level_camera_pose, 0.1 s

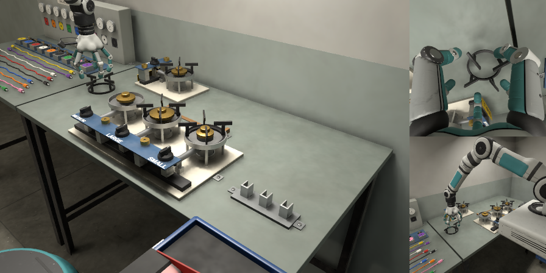R -444 510 1367, 0 100 0, 50 0 87, 103, tips 0 -60 146, 56 -18 146, 35 48 147, -35 48 147, -56 -19 146. Base. Camera 589, 0 51 86, 100 0 0
R389627592500600500550500587103t500500500i500500500m500500500r500500500l500500500 B500500500

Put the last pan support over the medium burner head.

R389629592500600500550500587103l501501500
